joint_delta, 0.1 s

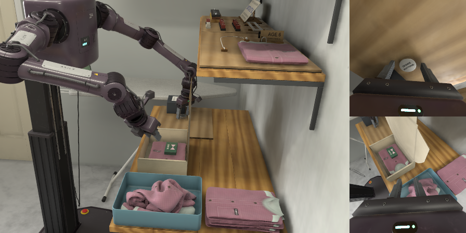R joints 62 76 -79 102 -46 18 47, 487 -254 258, 23 60 -77, 93 -36 0, 32. L joints 57 43 -94 39 -62 -1 57, 458 476 26, -15 9 -98, -53 -85 0, 72. Torso joints 922. Base. Camera 775 -1262 798, -19 89 -41, 98 22 2

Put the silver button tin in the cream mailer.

L501501500504498495503492 B500500500
